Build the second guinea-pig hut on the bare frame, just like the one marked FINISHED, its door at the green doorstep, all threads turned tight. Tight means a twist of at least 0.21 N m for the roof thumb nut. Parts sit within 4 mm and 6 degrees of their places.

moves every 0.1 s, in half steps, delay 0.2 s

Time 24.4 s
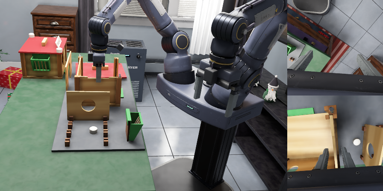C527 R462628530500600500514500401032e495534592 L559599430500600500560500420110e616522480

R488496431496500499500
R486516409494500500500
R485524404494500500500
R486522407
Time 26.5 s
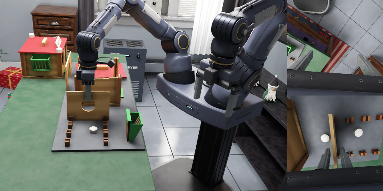C527 R457639499501600494514494401017e484549569 L559599430500600500560500420110e616522480

hold
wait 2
R502474501
R501448503
R502420507
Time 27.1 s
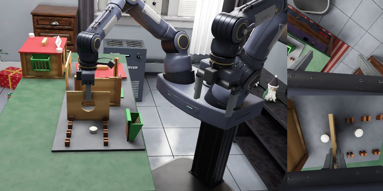C527 R457639499501600494514494401006e484550569 L559599430500600500560500420110e616522480

R499402513
R502398524
R500404539
R499412559
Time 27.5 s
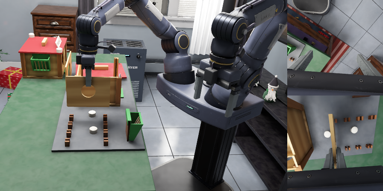C527 R456618501501600494514494401006e489542574 L559599430500600500560500420110e616522480

R499424577
R498440589502500501500e526468568
R498454600
R498470602503500499500
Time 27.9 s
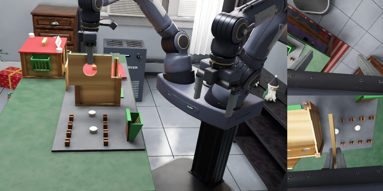C527 R456603514500600494514494401006e494535583 L559599430500600500560500420110e616522480

R497478608504500500500
R498484606
R498484606
R497484608502500501500
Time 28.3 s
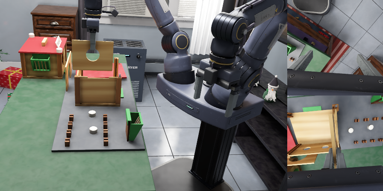C527 R455597536500600496514496401006e502529598 L559599430500600500560500420110e616522480

R497484608
R498484606504500500500
R499484609
R498484606
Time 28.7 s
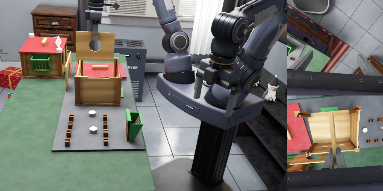C527 R454594559500600497514497401006e513524609 L559599430500600500560500420110e616522480

R498486606502500501500
R499498592
R498512572504500501500
R499526542
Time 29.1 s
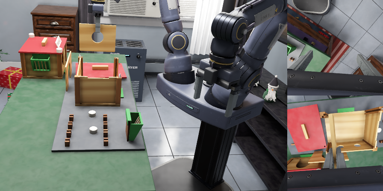C527 R454591581500600498514499401006e523522614 L559599430500600500560500420110e616522480

R501532520
R502522507
hold
hold
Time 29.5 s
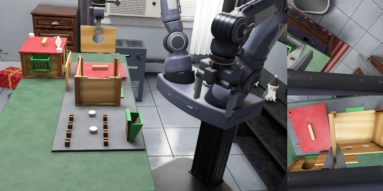C527 R453598589500600500514500401006e526521615 L558599430500600500560500420110e616522480

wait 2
R504516500
R507530498501500498500
R504532500
R502528501
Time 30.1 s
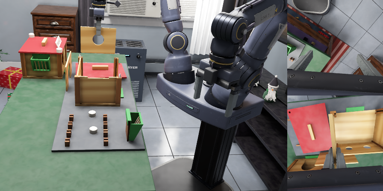C527 R453599589499600500514500401006e525521615 L559599430500600500560500420110e616522480

R502532501
R502542501
R502560501
R504580501
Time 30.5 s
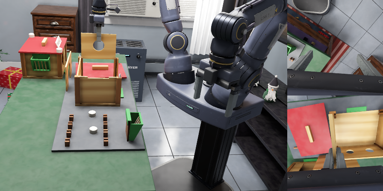C527 R454606589500600500514500401006e523522615 L559599430500600500560500420110e616522480

R502588501
R502586501
R504572501
R503552499
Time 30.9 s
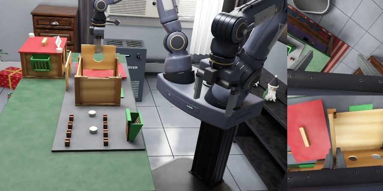C527 R454622589500600500514500401006e517524614 L559599430500600500560500420110e616522480

R502532501e479512505
R503522499
hold
R502502501
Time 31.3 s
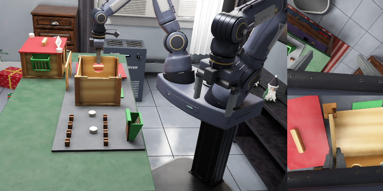C527 R454635589500600500514500401006e510527614 L558599430500600500560500420110e616522480

hold
hold
R502500501500500500526
hold
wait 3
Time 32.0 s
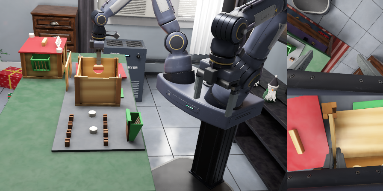C527 R454636589500600500514500401006e509528614 L559599430500600500560500420110e616522480

hold
R502498501
hold
hold
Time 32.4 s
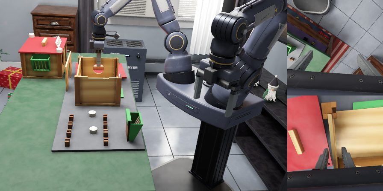C527 R454636589501600500514500401032e509528614 L559599430500600500560500420110e616522480

hold
R502476501
R499448502500498500500
R494422500500490500500
R485410499498480499500
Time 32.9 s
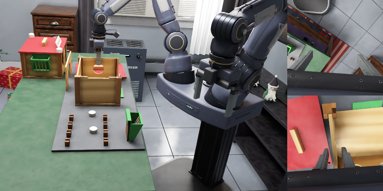C527 R454633589500600500514500401032e510527614 L558599430500600500560500420110e616522480

R468412499500460500500
R452424497500440500500
R442452495500428500500
R438476495500426500500
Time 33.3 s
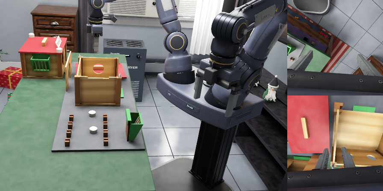C527 R449615588500600500536500407032e516525614 L559599430500600500560500420110e616522480

R437490497500422500500
R439498496500424500500
R439500496499424502500
R439502496499424502500
